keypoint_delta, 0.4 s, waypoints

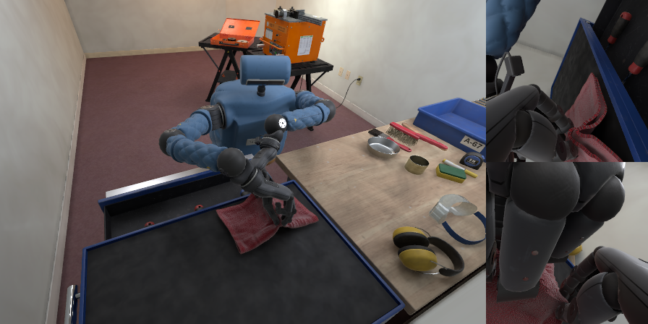R 123 544 410, 20 90 -38, 98 -15 15, 3, tips 15 36 124, 24 56 125, 6 53 126, -13 42 57. L 72 542 507, 22 82 -53, 76 20 63, 3, tips 14 -35 125, 24 -55 126, 6 -54 125, -13 -42 57. Camera 715, 2 64 77, 100 -3 0

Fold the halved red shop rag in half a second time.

R538432517504499501495501499t504524491i499489496m500489494r500502499 L538432517497498497504500502t504474490i499513495m500511493r500500500
